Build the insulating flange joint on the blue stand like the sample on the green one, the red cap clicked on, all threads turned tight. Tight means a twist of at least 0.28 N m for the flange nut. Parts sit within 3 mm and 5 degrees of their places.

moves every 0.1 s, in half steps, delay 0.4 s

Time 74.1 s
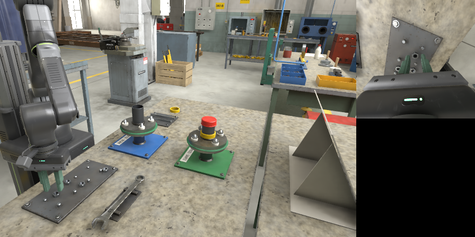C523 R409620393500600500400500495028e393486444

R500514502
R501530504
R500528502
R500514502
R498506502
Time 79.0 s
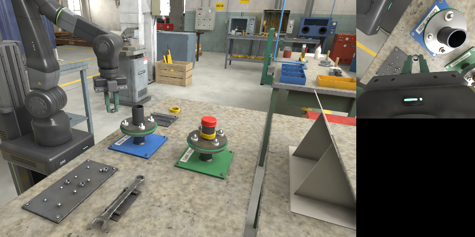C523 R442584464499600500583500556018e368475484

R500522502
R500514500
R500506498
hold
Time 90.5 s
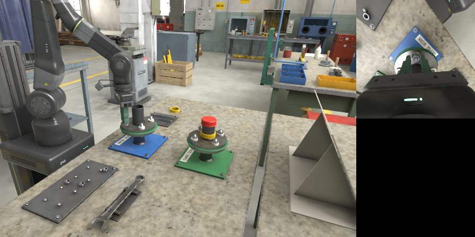C523 R447600473499600500454500589025e383476485

R498498500500382500500
R498498500500384500500
R498500498500384500500
R500500498500382500500
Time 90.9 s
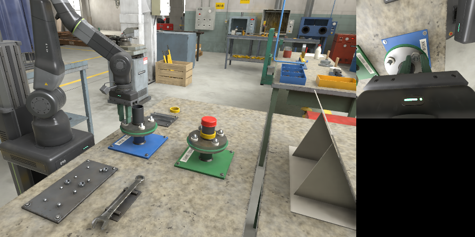C523 R447600473500600500404500528025e383476485

R500500500500382500500
R500500500500384500500
R500500500500384500500
R500498500500382500500
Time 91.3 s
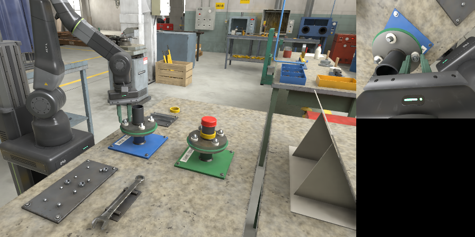C523 R447600473500600500418500443025e382476485

R498498500500382500500
R498500498500382500500
R498500498500382500500
R500500500500384500500
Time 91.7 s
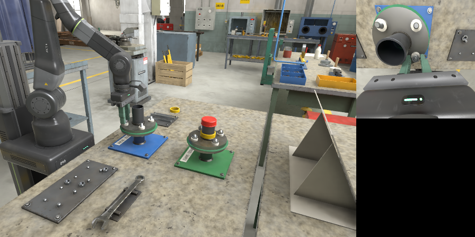C523 R447600473500600500493500400025e382476485

R500500500500384500500
R500500500500382498500
R500498500500382498500
R498498500498382500500
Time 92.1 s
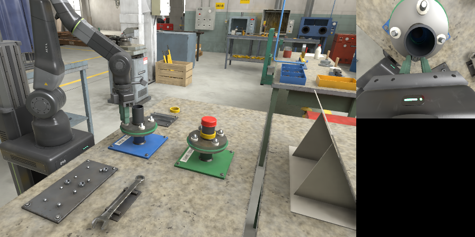C523 R447600473500600501574500433025e382476485

R498500500498384500500
R500500498500386500500
R500500498500400500500
R500500500500420500475
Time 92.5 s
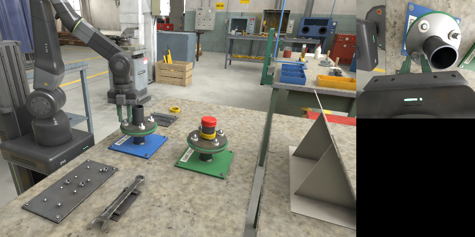C523 R447600473500600500599500516025e382476485

R498500500500454500500
hold
hold
hold
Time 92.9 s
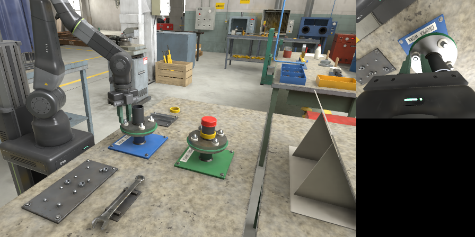C523 R447600473500600500561500579025e383476485

R500498500500500500500
R500498500500508500500
R500498500500550500500
R500498500502594500500
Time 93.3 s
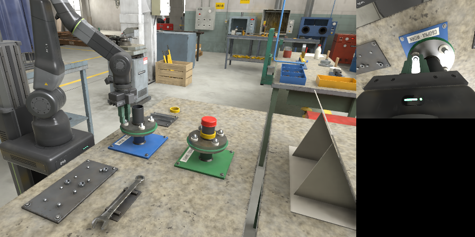C523 R447600473500600500556500583018e383476485

R500498500502612500500
R500498500500616500500
R500498500500618500500
R500498500500618500500
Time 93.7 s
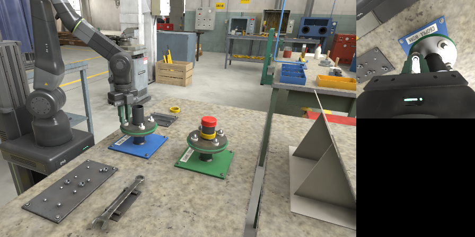C523 R447600473500600500582500557018e383476485

R500498500500618500500
R500498500500616500500
R500498500500616500500
R500498500500618500500
